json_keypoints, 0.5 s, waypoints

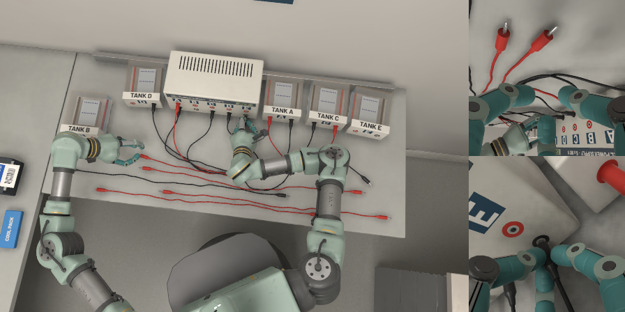R 572 -260 38, 76 -40 -51, -54 4 -84, 7, tips 0 -10 146, 11 6 147, -11 4 147. L 612 118 86, -7 -64 -77, 90 29 -32, 25, tips 0 20 147, 18 -10 147, -18 -11 147. Base. Camera 187 -58 1242, 23 -10 -97, -39 -92 0
{"right": {"points": [479.9, -212.4, 98.6, 579.0, -260.8, 49.4, 564.3, -259.8, 26.4], "thumb": [0.0, -9.7, 145.6], "index": [11.4, 6.2, 146.7], "middle": [-11.4, 4.3, 146.9]}, "left": {"points": [620.4, 194.1, 178.3, 632.7, 124.3, 78.8, 591.8, 111.1, 93.3], "thumb": [0.0, 20.5, 146.9], "index": [18.3, -10.3, 146.8], "middle": [-17.8, -10.5, 146.7]}, "base": [0.0, 0.0, 0.000]}

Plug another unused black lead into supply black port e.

{"right": {"points": [473.5, -200.6, 94.5, 572.5, -256.8, 53.4, 556.9, -255.4, 26.0], "thumb": [0.0, -10.5, 145.5], "index": [12.0, 6.6, 146.1], "middle": [-12.5, 5.3, 146.5]}, "left": {"points": [620.5, 194.3, 178.2, 632.8, 124.5, 78.7, 591.9, 111.2, 93.3], "thumb": [0.0, 20.3, 146.8], "index": [18.6, -10.3, 146.6], "middle": [-18.3, -10.0, 146.5]}, "base": [-0.1, -0.3, 0.000]}
